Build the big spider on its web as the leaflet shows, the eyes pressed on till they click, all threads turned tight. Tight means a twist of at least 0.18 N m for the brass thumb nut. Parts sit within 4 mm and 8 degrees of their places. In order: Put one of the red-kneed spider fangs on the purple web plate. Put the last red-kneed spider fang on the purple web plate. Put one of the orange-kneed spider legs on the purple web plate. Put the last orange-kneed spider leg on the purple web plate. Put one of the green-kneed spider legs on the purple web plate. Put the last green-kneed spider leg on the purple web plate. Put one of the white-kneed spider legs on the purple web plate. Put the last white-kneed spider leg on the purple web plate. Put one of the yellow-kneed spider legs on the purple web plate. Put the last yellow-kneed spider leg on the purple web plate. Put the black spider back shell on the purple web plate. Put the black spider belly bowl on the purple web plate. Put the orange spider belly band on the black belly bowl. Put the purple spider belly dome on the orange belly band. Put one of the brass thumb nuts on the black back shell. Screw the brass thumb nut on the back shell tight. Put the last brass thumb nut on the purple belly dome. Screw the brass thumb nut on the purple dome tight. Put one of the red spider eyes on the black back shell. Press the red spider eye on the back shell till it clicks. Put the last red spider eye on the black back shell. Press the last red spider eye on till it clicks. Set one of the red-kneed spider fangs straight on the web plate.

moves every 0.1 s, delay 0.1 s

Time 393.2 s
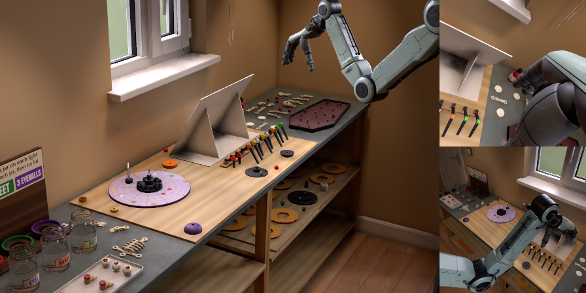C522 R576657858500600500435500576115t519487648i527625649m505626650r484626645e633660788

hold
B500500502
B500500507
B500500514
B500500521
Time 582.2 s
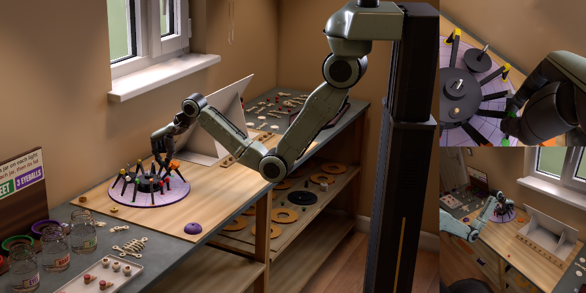C522 R447724770500600500416500555000t520545648i522570650m509552579r487550571e543709727

Ri500501500
R500499500t500499500i500501500
R499498500t500497500i500503500
R499497500t500492500i499506500m500500503r500499503
R500494500m500500506r500499506
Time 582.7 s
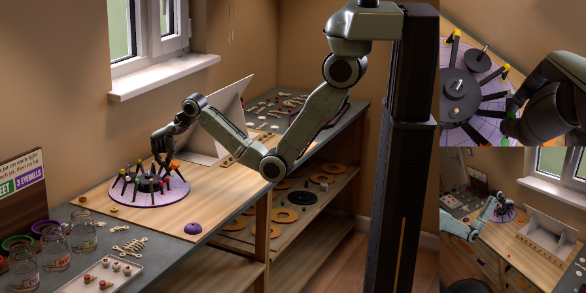C522 R447724770500600500416500555002t520542648i521573649m509552580r487550571e543708727

R500489500r500499506
R500485499500501500500i500500501m499500506r500499505
R501485496498505501500m499499504r500500503
R503488492496511503500i500499500m500500503r500500502
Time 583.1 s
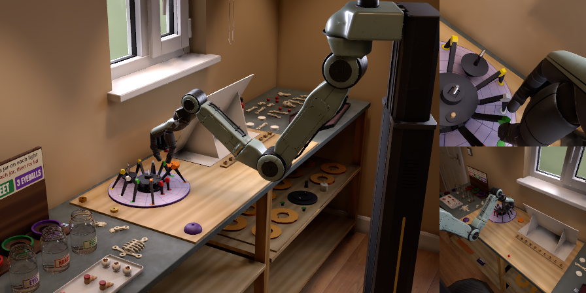C522 R447718769499600498418500557008t520537648i521576650m508552587r487548578e541707728

R504493488495519505500m500501502
R504496486494524506500r500500501
R505498484493526507500
R505499484494527509500
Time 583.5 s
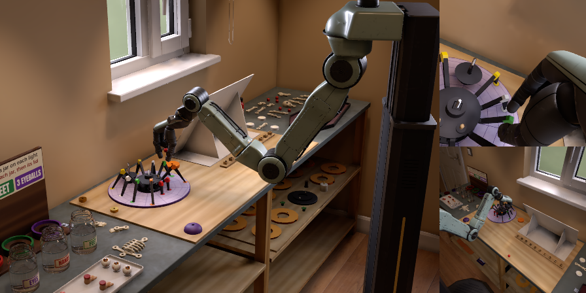C522 R448716764490599492438500578008t520537648i521576650m508553589r487548579e543709723

R506501484495527509500
R506502483496528509500
R505503482497528510500
R504503482498527511500
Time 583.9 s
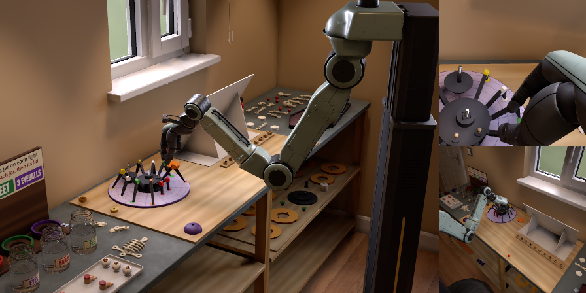C522 R450716756469595494481500598008t520537648i521576650m508553589r487549580e547712715

R505504483499527511500
R504505483500527510500
R503506485501523509500
R502507488501519507500
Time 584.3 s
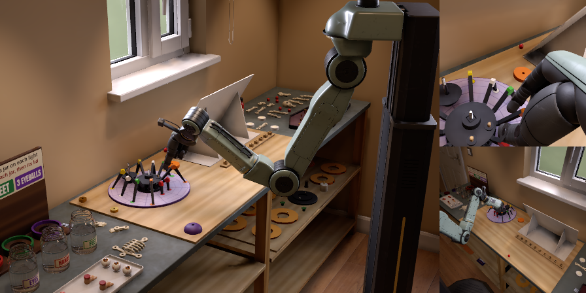C522 R451717750456590508516500599008t520537648i521576650m508553589r487549580e548713709

R502507492501514505500
R501506496501509503500
R501504498500504501500
hold
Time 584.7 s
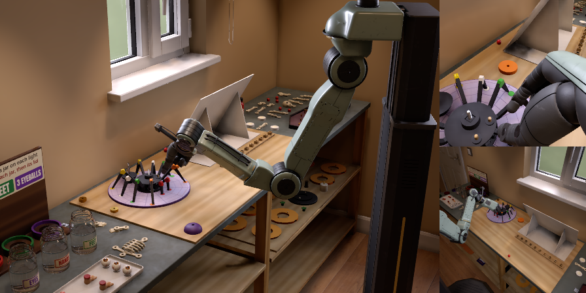C522 R452720747452586518534500594008t520537648i521576650m508553589r487549580e548713706

hold
R500507500
R499514500
R500518500
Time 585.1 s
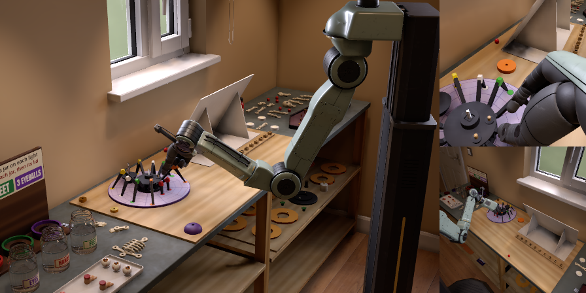C522 R452723747452586518535500594008t520537648i521576650m508553589r487549580e549714706

R500516500
R500513500
R500509500t500501500i500499500
R500505500t500504500i500496500
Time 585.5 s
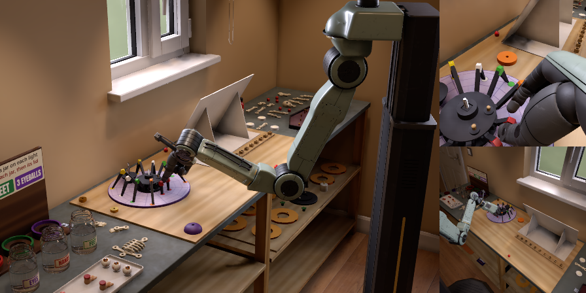C522 R452729747452586518534500594008t520537648i521576650m508553589r487549580e551715706

R500503500
Rt500504500i501496500
Rt500504500i501496500
Rt500504500i501496500
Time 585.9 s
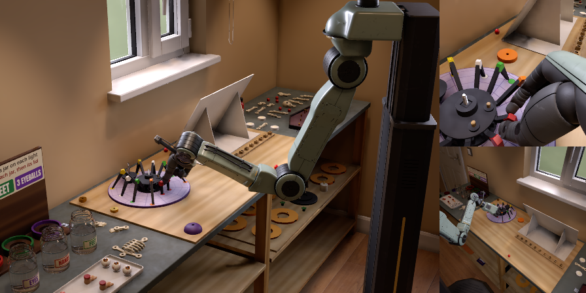C522 R452730747452586518534500594002t520541648i522571650m508553589r487549580e552715706

Rt500504500i500496500
Rt500504500i500496500
Rt500501499i500498499
R501500501500497500500t500505498i501495498m500500498r500500498
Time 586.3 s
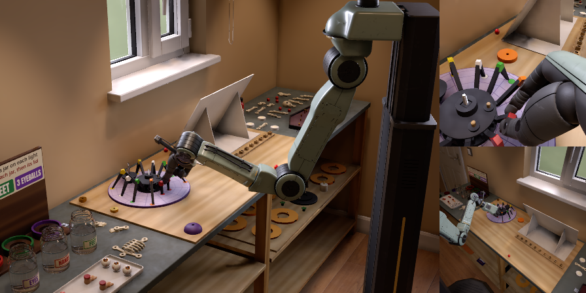C522 R452730747452586518534500594000t520544649i522568651m508553589r487549580e552715706

R501500503500494500500t500509497i501492497m500500496r500500496
R501499503500493500500i501491497
R501499502500493500500t501509497m500500496r500500496
R500499501500495500500m500500496r500500497
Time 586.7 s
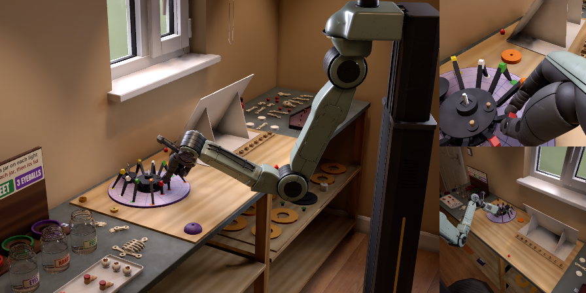C522 R452730748451586513525500597000t519545648i522567650m508553585r487549575e555716707

Rm500500496r500500497
Rm500500496r500501497
R501500500
R501500500500501500500m500500496r500501497
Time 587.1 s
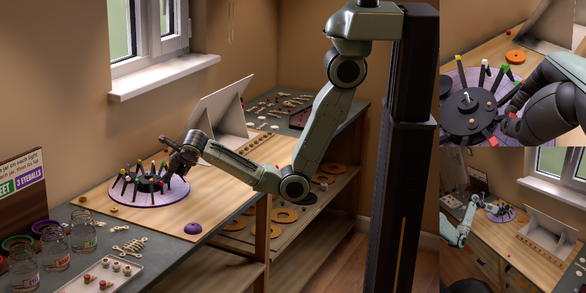C522 R452730748451586512523500597000t520545648i522567650m508553581r487549572e556716707

R500500499500503500500
R499500498500505500500t501506498i501493498
Rt500502499i500498499m500500501r500500501
Rt500499500i500501500m500500502
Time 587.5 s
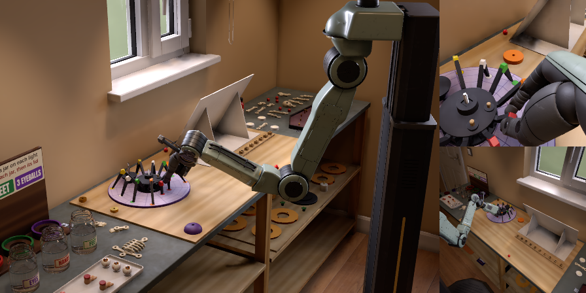C522 R452730748452586514528500596000t520545648i522568650m508553578r487550570e554716707

Rm500500502
Rt500499500i500501500
R500499500i500501500
R500498500t500497500i499503500
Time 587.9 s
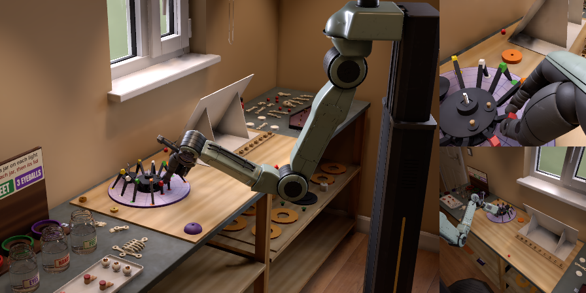C522 R452730748452586514528500596000t519543648i522569650m508553580r487550571e554715707

R500496500t500495500i499506500m500500503r500499503
R500494500t500495500r500499506
R500489500t500496500r500499506
R500484500i500502500m500500503r500500505
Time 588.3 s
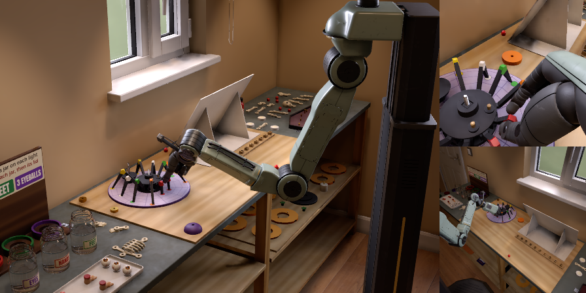C522 R452728748452586514528500596006t519538648i521574650m508553583r487549575e553715707

R499478504499497498500r500500503
R498475508499492496500m500500503r500500502
R497478513499484494500m500500503
R495482517499477491500
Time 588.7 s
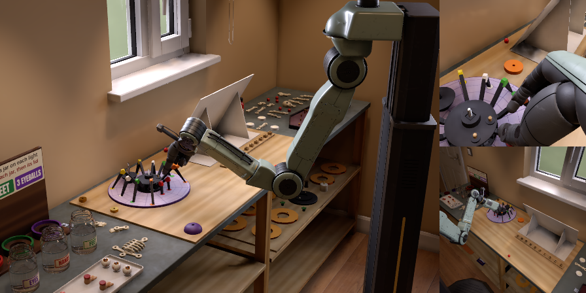C522 R451718750454588509519500598008t519537648i521576650m508553586r487549579e549713710

R495486519500474489500m500500502
R494490519501473489500m500500502
R494493519502472490500
R495495518503472490500
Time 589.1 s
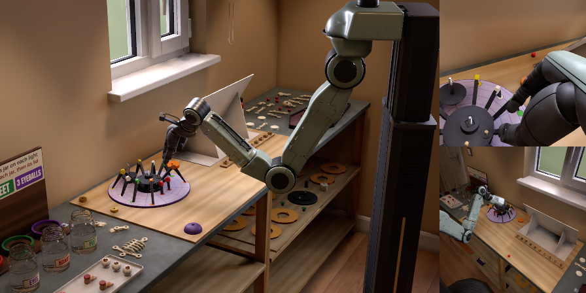C522 R449713758471595492474500597008t519537648i521576650m508553589r487549579e545711717

R494496517504472490500
R494498516505472490500
R495500515506473491500m500499501
R495501514507474493500
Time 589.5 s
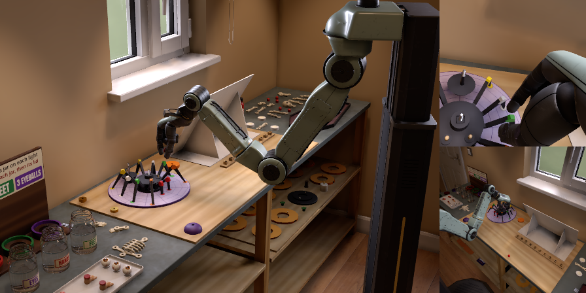C522 R448712765488599490441501580008t519537648i521576650m508553589r487549579e540707725

R496503512507476494500
R497504510506480495500
R498506506504486497500
R499506503503491499500
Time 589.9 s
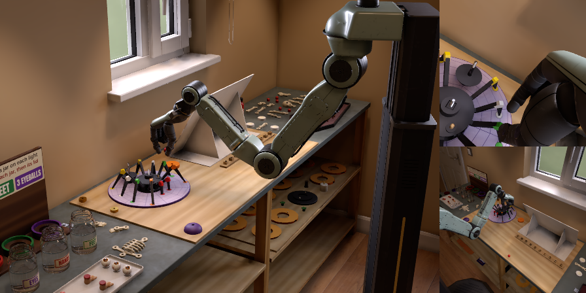C522 R447714770500600498416501555008t519537648i521576650m508552590r487549579e539705729

R500504501
R500501500500499500500
R500500500
hold
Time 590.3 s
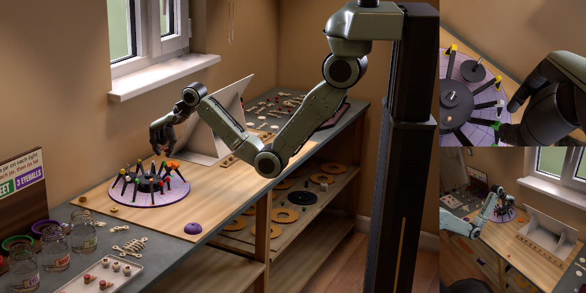C522 R446715770500600499414500551008t519537648i521576650m508552590r487549579e539706729

R500501500
R500506500
R500513500
R500516500
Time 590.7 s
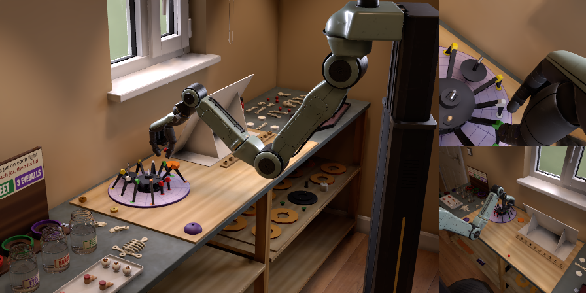C522 R446718771500600499414500551008t519537648i521576650m508552590r487549579e540706729

R501516499
R500513500
R500510500
R500505500t500503500i500496500
